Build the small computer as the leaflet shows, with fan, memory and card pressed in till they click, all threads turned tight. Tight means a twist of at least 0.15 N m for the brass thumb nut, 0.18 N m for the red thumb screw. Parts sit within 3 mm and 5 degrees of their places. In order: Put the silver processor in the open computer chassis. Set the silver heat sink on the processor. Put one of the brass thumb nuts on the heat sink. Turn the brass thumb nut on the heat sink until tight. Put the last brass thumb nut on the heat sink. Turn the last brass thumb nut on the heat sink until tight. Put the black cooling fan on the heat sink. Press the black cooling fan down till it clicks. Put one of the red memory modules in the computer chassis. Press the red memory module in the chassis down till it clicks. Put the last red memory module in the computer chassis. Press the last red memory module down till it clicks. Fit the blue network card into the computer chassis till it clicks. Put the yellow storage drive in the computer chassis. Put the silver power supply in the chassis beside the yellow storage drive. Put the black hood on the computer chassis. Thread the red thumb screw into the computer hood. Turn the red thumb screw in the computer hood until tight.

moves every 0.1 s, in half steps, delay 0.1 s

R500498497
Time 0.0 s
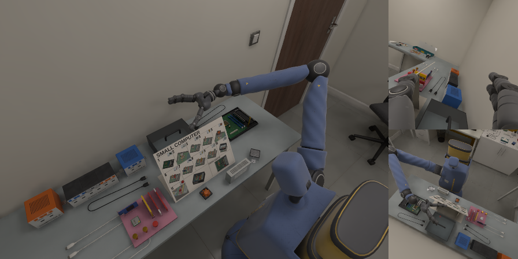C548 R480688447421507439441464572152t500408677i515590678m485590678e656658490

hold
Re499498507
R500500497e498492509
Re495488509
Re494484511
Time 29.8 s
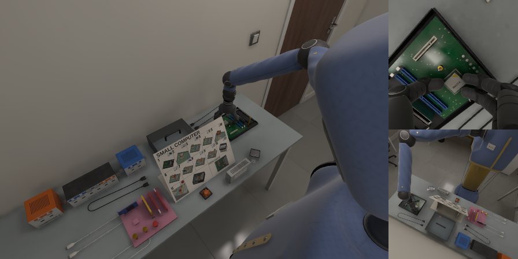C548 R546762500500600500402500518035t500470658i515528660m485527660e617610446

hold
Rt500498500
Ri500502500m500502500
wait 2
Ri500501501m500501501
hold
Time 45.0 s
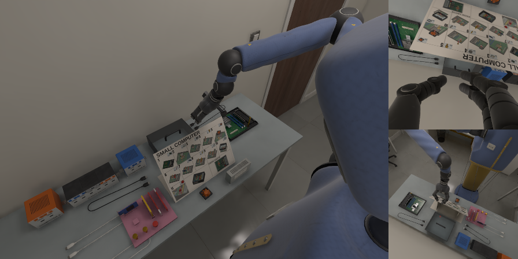C548 R503680434468589533431502428027t500474677i515524678m485524678e627581443

R436494404497490495500e388476514
R436494404497492495500
R438494406496492492500
R436494404496490492500e376478497
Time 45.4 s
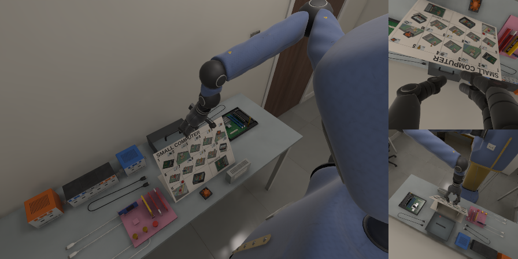C548 R489680413469590530436504423027t500474677i515524678m485524678e600575446

R436494404493490492500e378478488
R436494404492492491500e380474483
R436494407493492489500e382448471
R439496410493490489500e387446462
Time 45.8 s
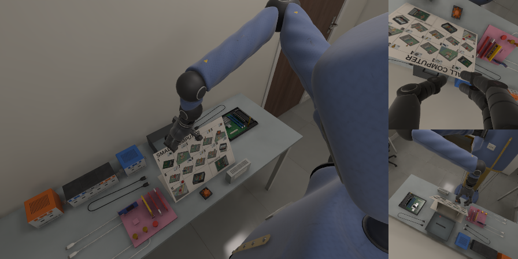C548 R475679392474593524442505419027t500474677i515524678m485524678e570568443

R438494408493490489500e390438452
R436494407490492490500e397448450
R436494407489492488500
R436496407490492487500
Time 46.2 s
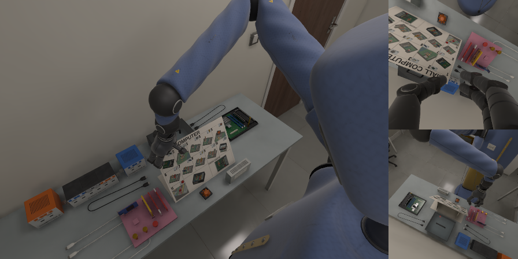C548 R464679375479596519447506415027t500474677i515524678m485524678e543554431

R438500408490492490500e409508457
R435502406490492490500e410508452
R436506404490492490500e411512448
R438510406490492490500e415490436
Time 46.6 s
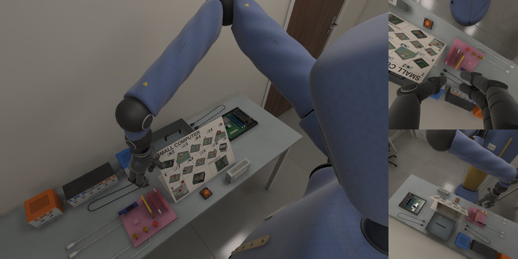C548 R449679352489599511453504412027t500474677i515524678m485524678e521554420

R438518408492494491500e418488433
R438526411491494492500e420516440
R445546419491494492500e425546452
R453564431492496494500
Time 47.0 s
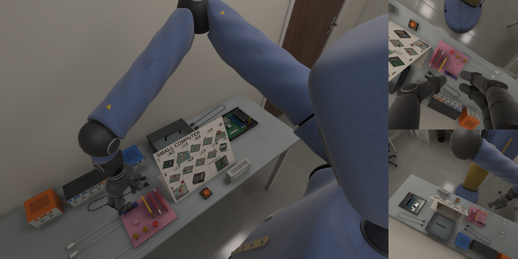C548 R435684331497600504458502409027t500474677i515524678m485524678e501554404

R469584452
R483600473497498500500
R496608489e472580493
R503610497e478578495
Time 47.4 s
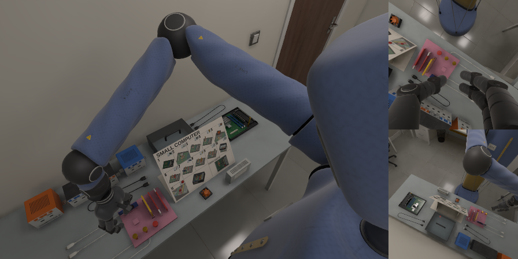C548 R428702320501600500460500408027t500474677i515524678m485524678e488569397

R503610500e484578500
R503608500e487586500
R503598500e495596506
R503588500
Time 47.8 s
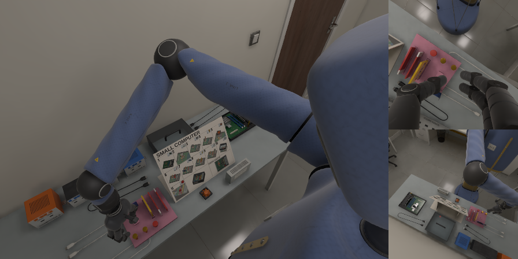C548 R428726320501600499460500408027t500474677i515524678m485524678e484586395

R503568500
R501546498502500501500
R501522496
hold
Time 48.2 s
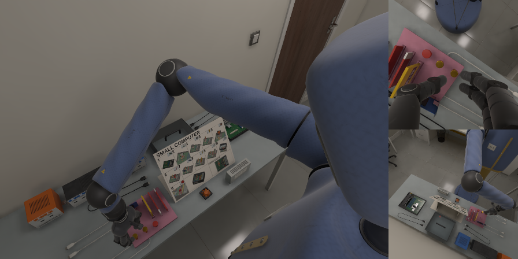C548 R428742320500600500460500408027t500474677i515524678m485524678e483600395

hold
R500498500
hold
hold
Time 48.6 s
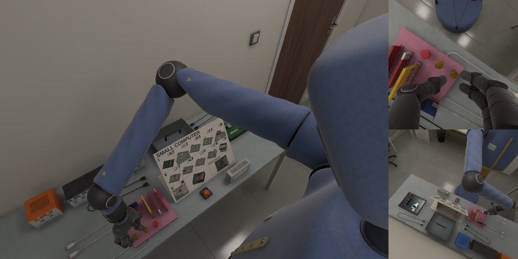C548 R428743320500600500460500408027t500474677i515524678m485524678e482601395

hold
hold
hold
R501498498
R501500498
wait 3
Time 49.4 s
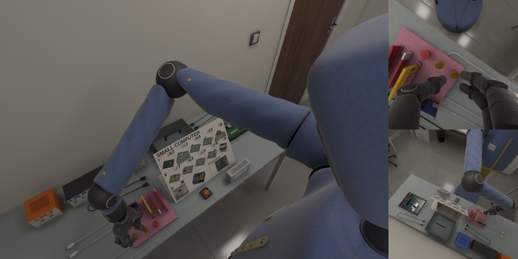C548 R428743320500600500460500408027t500474677i515524678m485524678e483601395

R501508498
R503520497
R503530497
R500532497
